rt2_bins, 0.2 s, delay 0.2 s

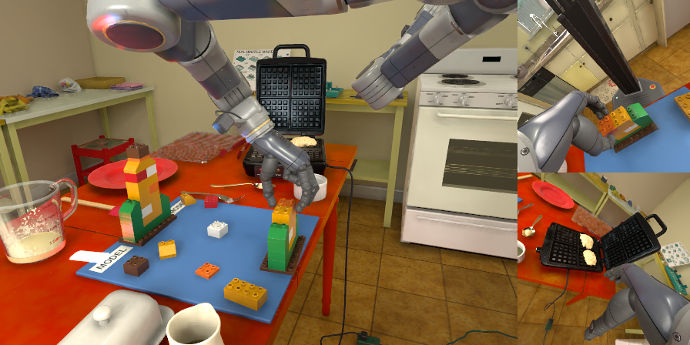R 398 -502 239, 0 0 -100, 100 -1 0, 96, tips 15 -12 123, 21 106 124, 4 106 125, -13 107 122, -28 104 102. L 352 57 111, 0 0 -100, 93 36 1, 38, tips 15 -20 124, 24 -73 125, 7 -72 125, -10 -43 57, -22 -41 52. Base. Camera -2 584 414, 58 -73 -35, -79 -62 -2

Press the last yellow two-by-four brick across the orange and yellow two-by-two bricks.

0 128 128 128 128 128 128 0 128 128 128 128 128 128 128 128 128 128 128 128 128 128 128 125 150 138 128 128 147 137 128 128 128 128 128 129 128 128 128 128 127 128 129 128 129 128 128 128
